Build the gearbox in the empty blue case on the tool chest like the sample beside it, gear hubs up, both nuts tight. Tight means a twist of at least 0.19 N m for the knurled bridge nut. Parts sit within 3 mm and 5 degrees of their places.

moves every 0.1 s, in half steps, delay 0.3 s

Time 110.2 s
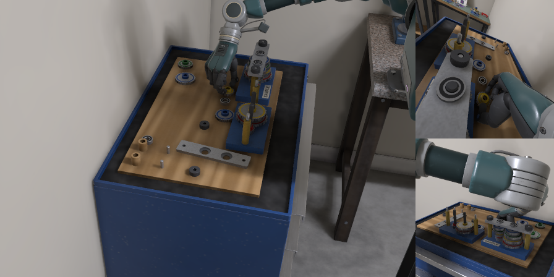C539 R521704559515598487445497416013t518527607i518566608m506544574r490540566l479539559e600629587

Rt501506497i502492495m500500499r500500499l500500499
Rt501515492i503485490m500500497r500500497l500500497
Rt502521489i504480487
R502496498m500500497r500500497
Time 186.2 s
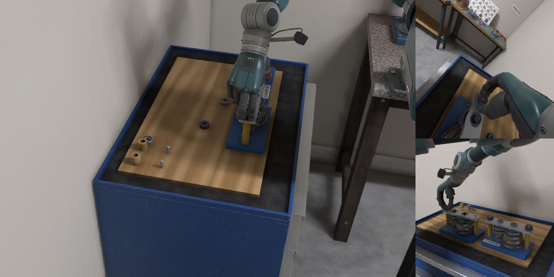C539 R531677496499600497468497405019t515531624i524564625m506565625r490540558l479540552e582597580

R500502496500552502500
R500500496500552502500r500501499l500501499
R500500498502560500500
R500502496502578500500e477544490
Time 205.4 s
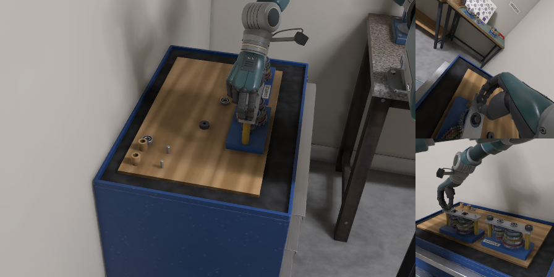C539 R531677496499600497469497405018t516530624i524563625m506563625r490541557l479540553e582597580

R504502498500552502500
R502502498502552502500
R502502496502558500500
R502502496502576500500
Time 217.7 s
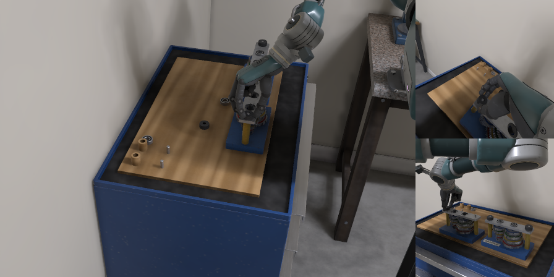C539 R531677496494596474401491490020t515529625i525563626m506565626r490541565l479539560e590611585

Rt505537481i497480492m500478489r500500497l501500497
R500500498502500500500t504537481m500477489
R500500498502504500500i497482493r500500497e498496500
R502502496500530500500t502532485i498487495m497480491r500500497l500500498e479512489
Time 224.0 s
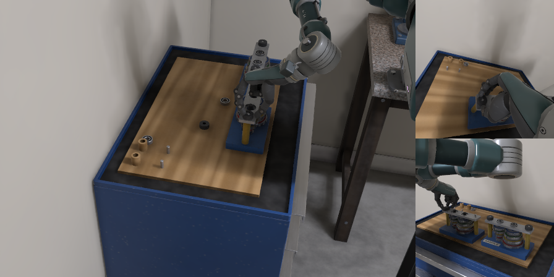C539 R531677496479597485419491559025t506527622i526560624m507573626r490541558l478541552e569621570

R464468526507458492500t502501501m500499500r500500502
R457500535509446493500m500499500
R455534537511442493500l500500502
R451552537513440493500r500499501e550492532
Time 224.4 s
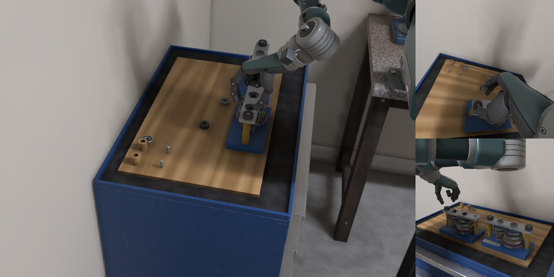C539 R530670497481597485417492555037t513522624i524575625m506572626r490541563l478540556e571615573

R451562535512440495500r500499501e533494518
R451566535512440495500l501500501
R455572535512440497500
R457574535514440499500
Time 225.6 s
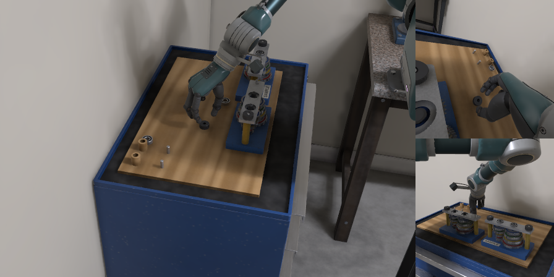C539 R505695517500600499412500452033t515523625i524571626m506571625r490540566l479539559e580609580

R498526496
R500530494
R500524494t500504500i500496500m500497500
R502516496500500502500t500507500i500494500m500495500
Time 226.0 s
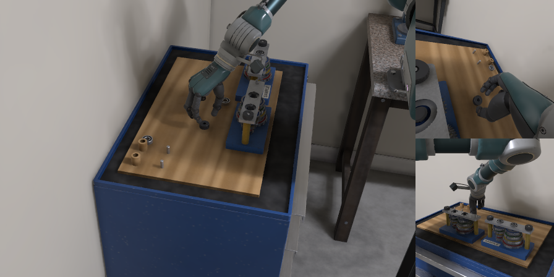C539 R505696517500600499412499453033t515523625i524571626m506571625r490540566l479539559e580609580

Ri500494500m500495500
Rt500506500i500494500m500495500
Rt500502500i500499500m500499500
Rt501506498i499497499m500498499
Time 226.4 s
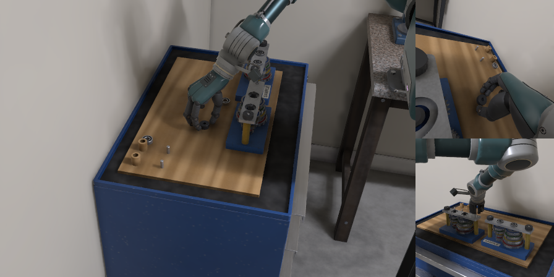C539 R505701517500600499412499453028t515526625i524568626m506569625r490540566l479539559e578613579

Rt501511496i499495498m500496498r500500497l500501498
Rt501514496i499494498m500494498l501500497
R502490498t501512496i499494498m500494498r500500497l501501497
R504478498500496500500t501512497i499493498r500500497l501501498
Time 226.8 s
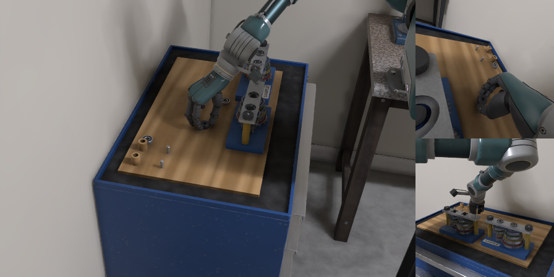C539 R505701517499600499412499453022t515529625i524565626m506566626r490540566l479539559e579613579

R514462503502482500500r500500497l501500498
R526452508502466500500m500494498l500500498
R531452510500458500500r500500497l500500498e531472518
R535458510500454498500e546512527
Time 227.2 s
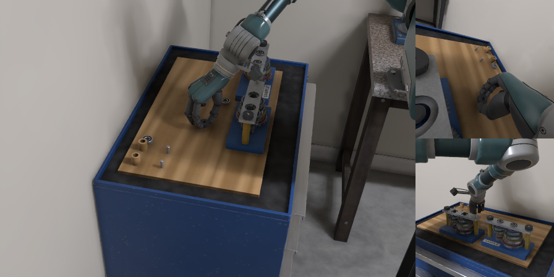C539 R505700517499600499412499452019t515531624i524564625m506565625r490540562l479540556e579611579

R539460513500448498500r500501497l500501498
R541456513500442500500
R543456513498438500500
R545456513498436500500r499501499l500501499
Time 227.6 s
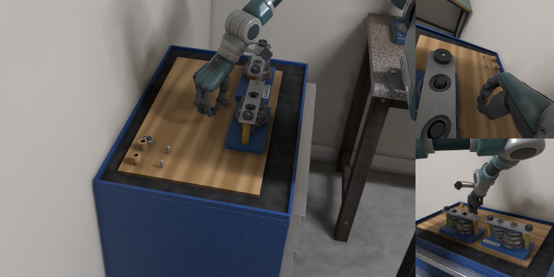C539 R511691520500600500429500430019t515531624i524564625m506565625r491540559l479540554e585606583

R545456515500436498500
R545456517502436498500
R545456517500436498500r500502499l500500499e500490502
R545458517500436498500e498484498
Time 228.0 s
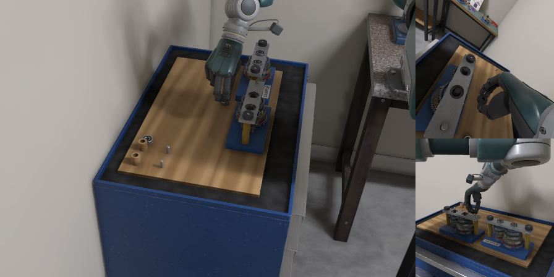C539 R519681523499600499464499407019t515531624i524564625m506565625r490541557l479541552e592609586

R545462517500436500500
R545470517502436500500
R539486515502444498500
R529508510502458498500
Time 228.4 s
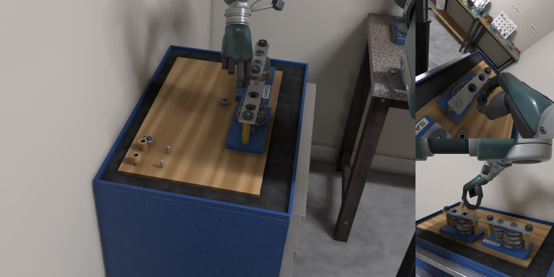C539 R528672527499600499509499400019t515531624i524564625m506565625r490542556l478542551e594607587

R518520505502476498500
R508514503502490498500
hold
hold
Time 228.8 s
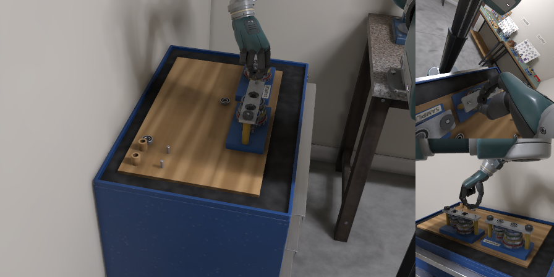C539 R536670530499600498546499411019t515531624i524564625m506565625r490543556l478541551e592607586

R502498496
hold
hold
R500498496
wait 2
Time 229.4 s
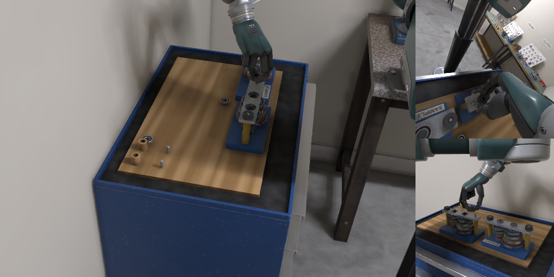C539 R537671531500600499550499413019t515531624i524564625m506565625r490543556l478541551e592608586

hold
R507502511
R511506521
R511510519
R507514511
R504516502
R502516498e498500500
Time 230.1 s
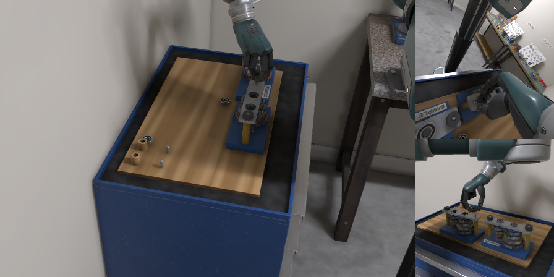C539 R538672533500600499550499413019t515531624i524564625m506565625r490543556l478541551e593608587

hold
hold
R502498498
hold
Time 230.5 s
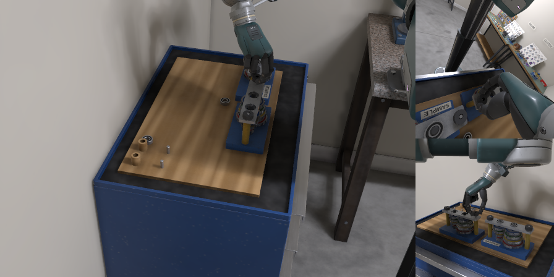C539 R538675535500600499550499413019t515531624i524564625m506565625r490543556l478541551e594609587

hold
hold
R502500498502542502500
R502502496502586502500
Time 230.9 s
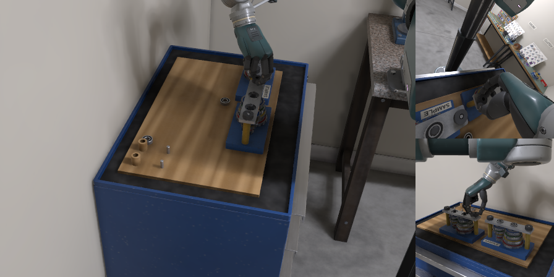C539 R538676535500600499550499413019t515531624i524564625m506565625r490543556l478541551e594608587

R504500498500608502500e594500529
R502500498498608502500
R500500498500604502500t502511497m500493497
R500500498500598502500
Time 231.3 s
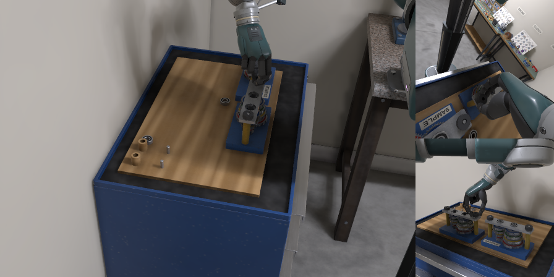C539 R538676535500600500523500403019t515531624i524564625m506565625r490543556l478541551e601609590

R500500498500588502500
R500500498500578500500
R500500498500572500500
R500500498500572500500
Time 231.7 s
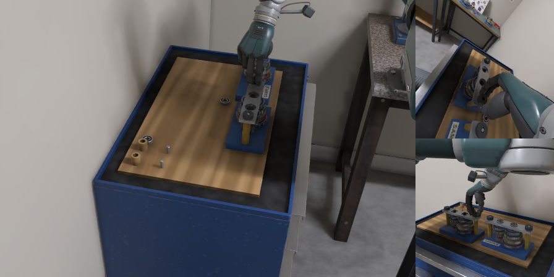C539 R539676535500600500452500413019t514531624i524564625m507565625r490543556l478541551e618609593

R500498498500572502500
R498498498500574502500
R498498498502580500500
R498498498502590500500e456522497
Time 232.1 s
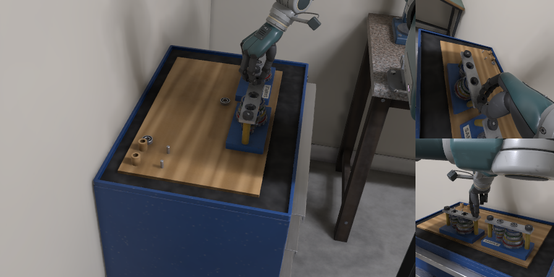C539 R539676535500600500417500444019t515531624i524564625m507565625r490543556l478541551e625609593

R498498500500600502500
R498498500500606502500
R498496500502592502500
R498496498502554502500i499495499m499496499
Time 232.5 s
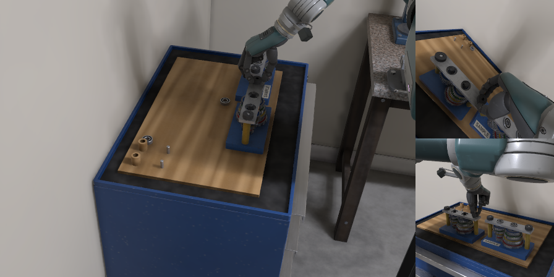C539 R539676535501600500400501504019t515530624i524564625m507564625r490543556l478541551e620611593

hold
Rt503514496i499497499
Rt503515496
R500498498502496500500t502509498i499498499m500498499
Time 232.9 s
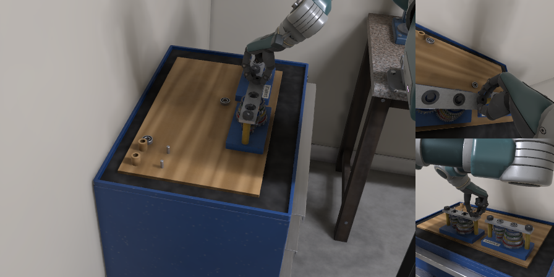C539 R538676535499600499420500560019t514528625i524562625m506563624r490543556l478541551e603617590

R502498496504486502500t500501500i500499500m500499500
R504500496504464502500t499499500i500501500m500501500
R504500496502428500500t499498500m500502500
R504500496500404500500t499498500i500502500m500503500
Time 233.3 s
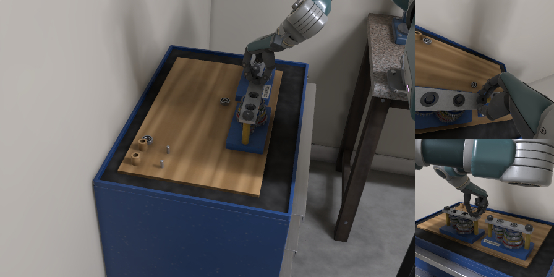C539 R539676535499600500420499560019t514529625i524563625m506563625r490543556l478541551e603617590

R504500498500402500500t500498500i500503500m500503500
R504500498500410500500t500497500i500503500m500503500
R500500496498418500500m500501500
R500498498498424500500
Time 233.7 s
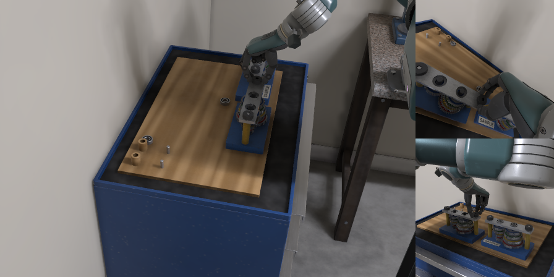C539 R539676534497600501402497520024t514526625i524565625m506565625r490543556l478541551e617614592

R500498498498428500500r500499502l500499501
R500498498498430500500t501501500r500500504l500499503
R500498498498428502500m500501500r500499504e480494501
R500498498500426502500r500497504l501499506
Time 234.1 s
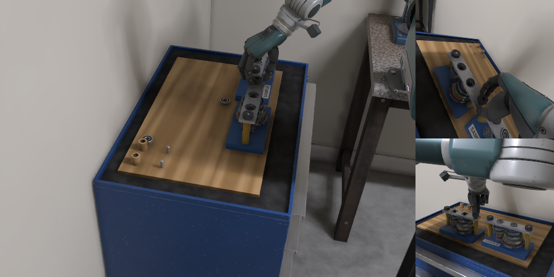C539 R539676535498600500408498461029t514524625i524568625m506567625r490543556l478541551e626612593

R500498496500422500500i500501500r500498505
R500500494500408498500r500499505
R500498496500396500500l500500502
R500498496500390500500m501500500r500500502e409506484
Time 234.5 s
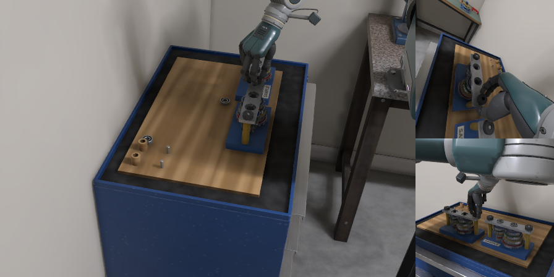C539 R539676535497600498438497421028t515524625i524568625m506568625r490541560l478540554e623611593

R502498496500388498500l500500501
R500498496500386498500r500500501
R500498496500386498500e398502461
R502498496502388500500l501499501
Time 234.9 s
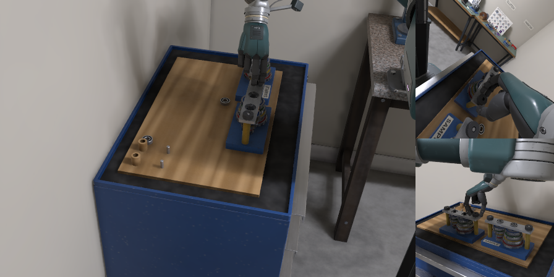C539 R538676535499600497504497400029t515525625i524569625m506568625r490540565l478540558e607613591

R502498496504388500500
R504498496504386500500
R502498498502386498500e433476457
R500498498502386498500
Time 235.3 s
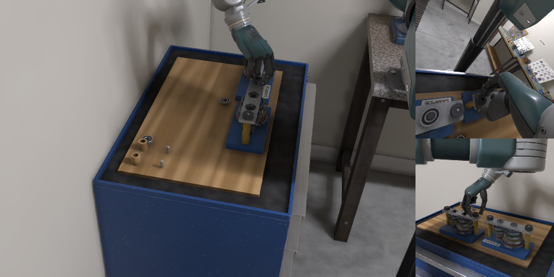C539 R538676534501600497575497433029t515525625i524569625m507568625r490540566l479539559e587613584

R500498498504398500500t500506499i500497500m500497500
R502500498502428500500i500495500m500496500
R504498500502464500500t500506499
R502500500502496500500t500501500i500495500m500496500
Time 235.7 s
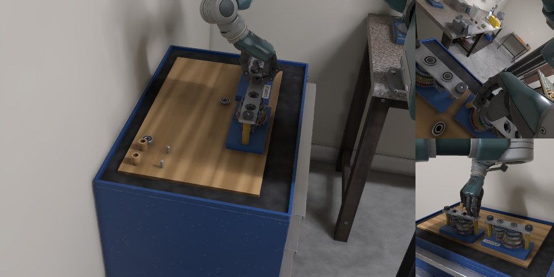C539 R538676534503600499600497508029t515525625i524569625m507568625r490540566l479539560e574610576

R502500498500528500500i500499500m499500500
R502500498500568502500t501506498i499498499m500498499r500500499l500501499
R502500498500600502500t502511497i499496498m500496498r500500497l500500497
R502500498500614502500t502513496i499495498m500495498
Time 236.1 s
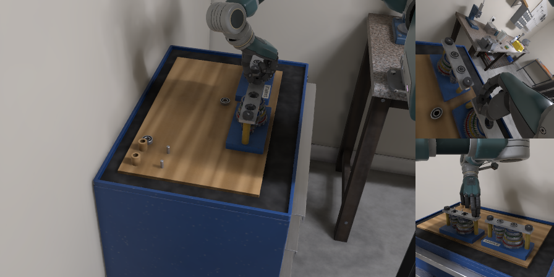C539 R539676534502600501591498541022t515528624i524565625m507565625r490540566l479539560e571610574

R504500498500616502500t502512497i499495499r500500497l501500497
R504500498498616502500m499495498r500500497l501501497
R504500498498616502500r500500497e569452541
R504502498498616502500r500500497l500500498
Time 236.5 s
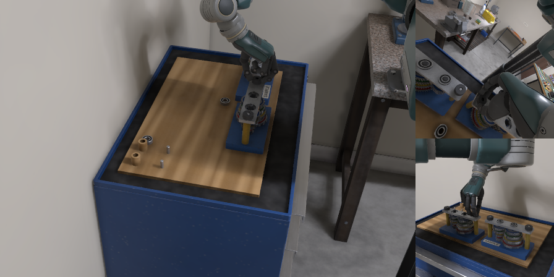C539 R538676534502600500598498479019t514530624i524564625m507565625r490540564l479539557e578613578

R504502496500616502500r500500497l500500498
R504502496500616502500
R504502496500612502500
R504502496498606502500i499494498r500501498l500501498
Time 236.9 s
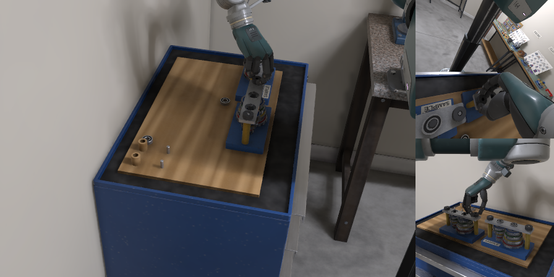C539 R538676535501600498550498414019t514530624i524564625m506564624r490540560l479540555e593608587

R504502496500598502500
R502502496500588502500
R502502496500576502500r499501499l500501499
R502502496500570502500
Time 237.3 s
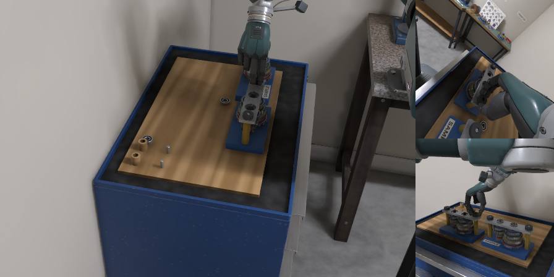C539 R539676535499600497473497404019t514530624i524564625m506564624r491540558l479540553e614609592

R502502496502568502500
R502502496502566500500r500502499
R502502496500566500500
R502502496500570502500
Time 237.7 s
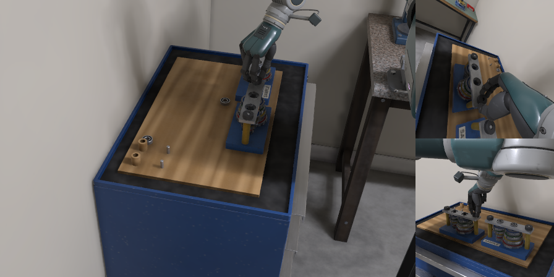C539 R539676535498600498425497434019t514530624i524564625m506564624r490541557l478541551e625609593

R502502496502578502500
R500500496502588500500e450530497
R500500496502596500500
R500500496502606502500
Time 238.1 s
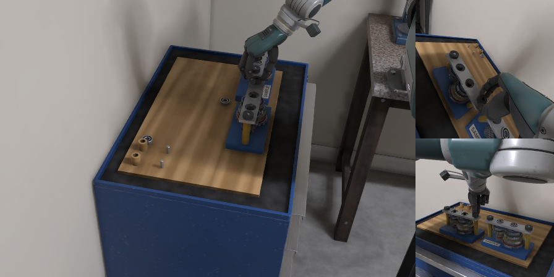C539 R539676535497600498403497477019t514530624i524564625m506564624r490543556l478541551e626610593

R500498496502590502500
R500498496502548500500
hold
hold
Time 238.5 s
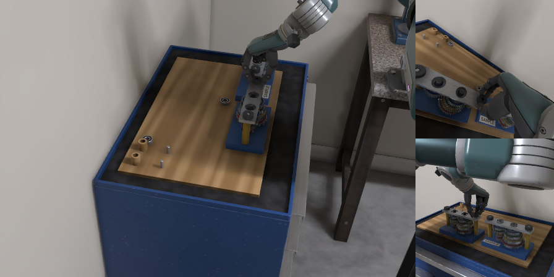C539 R539676534497600500410497543019t514530624i524564625m506564624r490543556l478541551e610616591

R502500498502500500500
hold
R502500498502500500500
hold
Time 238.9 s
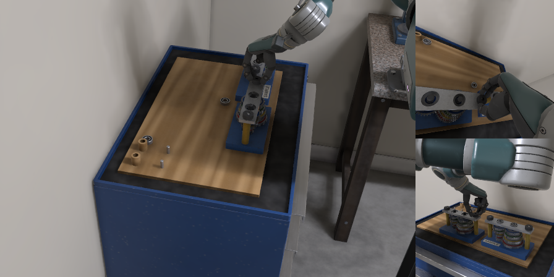C539 R539676534497600501421497561019t514530624i524564625m506564624r490543556l478541551e603618589

R502500498500494500500t501506499i500497500m500498500
R502500498500482500500t499500500i500499500m500500501
R502500498500456500500t500499500i500501500m500501500
R502502498500422498500t500499500i500502500m500502500
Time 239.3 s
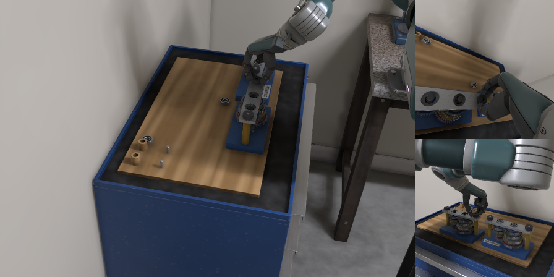C539 R539676534497600502420497560019t514530624i524564625m506564624r490543556l478541551e602619589

R502500498500404500500t500498500i500502500m500502500
R502498498500406500500m500502500
R502500498500412500500m500500499
R500500498498418500500
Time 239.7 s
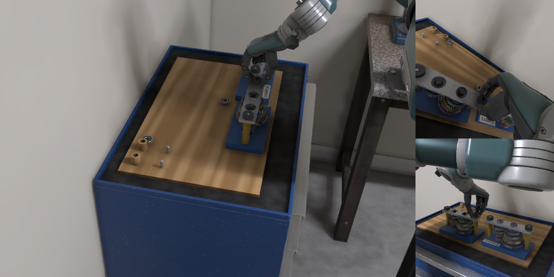C539 R539677535498600501403498525023t514528624i524566625m506566625r490543556l478541551e613616592

R498498498498426502500
R500496498498430502500i499500499
R500498498500428500500m500501501r500499502l500499501
R500498496500428500500t500499500i500501500l501498503
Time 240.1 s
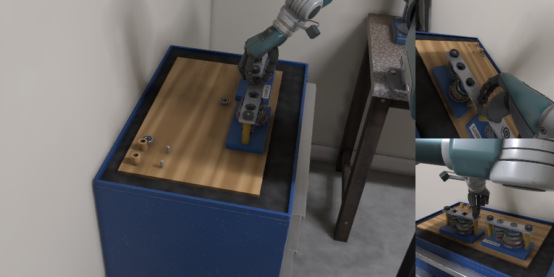C539 R539677535498600499406498465025t514527624i524567625m506566624r490543556l478541551e626612593

R500500496500426500500e464500500
R502500496500418500500r500500502
R500498496500406500500t501499500m501501500r500500502l500500502
R502498494498396500500i500501500r500498506l500501504e419512488
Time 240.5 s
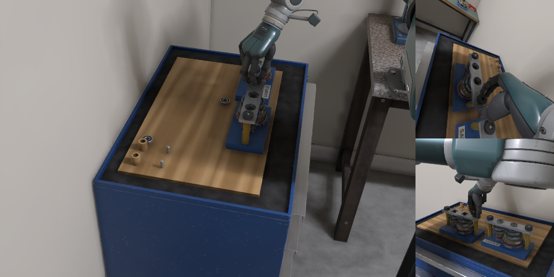C539 R538677535498600498430497428026t514526624i523567625m506567625r490542557l478540552e624612593

R500498494498390500500l500500504
R500498496500386500500r500499505e396504473
R500498496502386498500l500500502
R500496496502386498500r500500502l500500502
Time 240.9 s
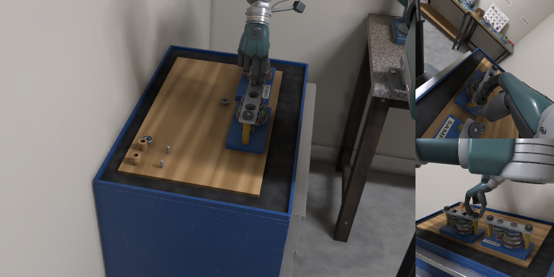C539 R538676535499600497497497400028t515525624i524568625m506568625r490541562l479540556e611613592

R502498496502388498500
R502500498502388500500e423496459
R502500498502386500500
R502498498502386500500e433460457
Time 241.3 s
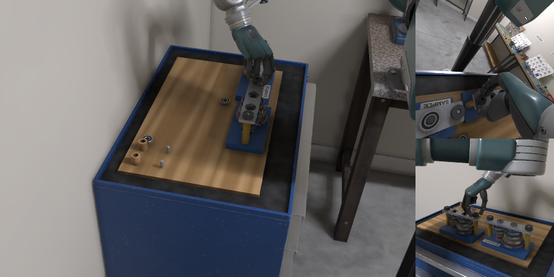C539 R538676534502600497571497430028t515525624i524569625m507568625r490540566l478540559e590615585

R502498496504386500500
R502496498504402500500t500504500i500496500m500496500
R504500498502434498500
Rt500504500i500495500m500496500
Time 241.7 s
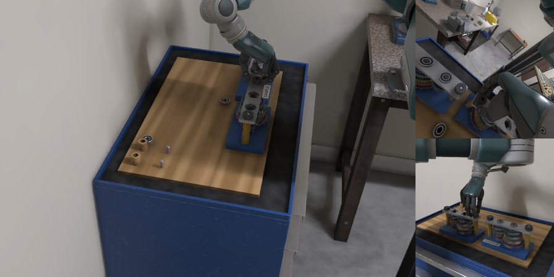C539 R538676534502600499600498503028t515525624i524569625m507568625r490540566l478540559e576612577

R502500498500504500500t500504500i500495500m500495500
R502500498500536502500t500501500i500499500m499500500
R502500498500576502500t501505499i499499499m500498499r500500499
R502502498500604500500t502510497i499497498m500496498r500500497l501500498
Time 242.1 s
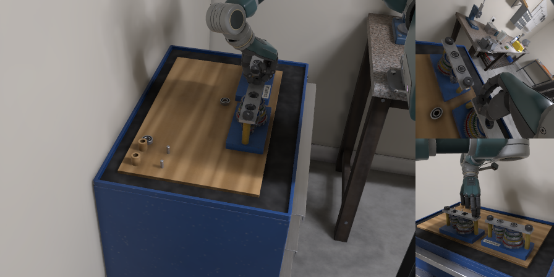C539 R539676534503600501591497541022t515528624i524564625m506565625r490540566l478540559e571609574

R502502498500614500500t502512497i499495499m500495498
R502500498500616502500t502512497i499495499m500495498r500500497l501500497
R504500498500616502500t502511497r500500497
R504502498500616502500i499494498r500500497l500500498
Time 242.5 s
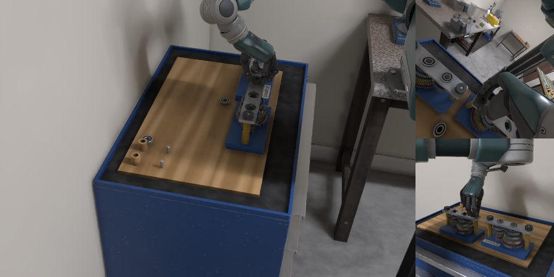C539 R538676534503600500600497495020t515529624i524564625m506564625r490540565l479540559e575611577

R504502498500614502500r500500497l500500498
R504502498500614502500e592456538
R504502498500616502500i499495499r500500497l500501498
R504502498500614502500
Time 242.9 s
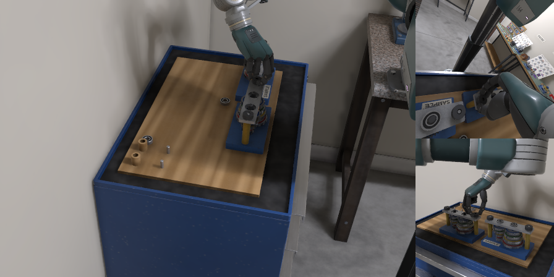C539 R538676535502600498556497417019t514530624i523564625m506564625r490540561l479540556e590614585

R504502498500604504500r500501498l500501498
R504502498500596502500
R504502496500586502500r499501499l500501498
R502502496500574502500
